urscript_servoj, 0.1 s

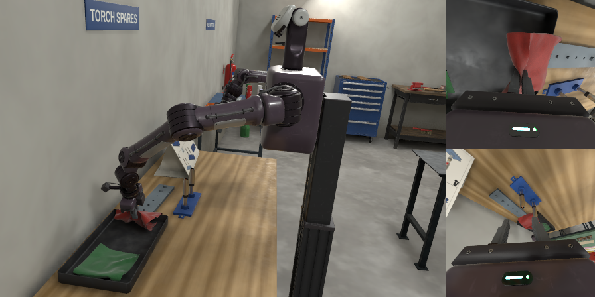R joints 92 110 -91 132 -63 17 61, 359 -325 317, 31 43 -85, -82 57 0, 46. L joints 82 25 -126 62 -35 26 -41, 575 137 77, 0 -37 -93, 1 -93 37, 4. Torso joints 879. Base. Camera 116 1317 775, 12 -94 -32, -99 -14 7
servoj([1.6113, 1.9207, -1.5919, 2.3020, -1.1059, 0.2911, 1.0643]) # right
rq_move(149) # right
servoj([1.4382, 0.4306, -2.1925, 1.0758, -0.6131, 0.4583, -0.7175]) # left
rq_move(245) # left
set_torso([0.879])
set_base([0.000, 0.000, 0.0000])

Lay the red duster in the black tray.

servoj([1.6108, 1.9206, -1.5923, 2.3009, -1.1056, 0.2913, 1.0629]) # right
servoj([1.3727, 0.4791, -2.1790, 1.0058, -0.5705, 0.5135, -0.8038]) # left
rq_move(242) # left
set_base([0.000, 0.000, -0.0001])
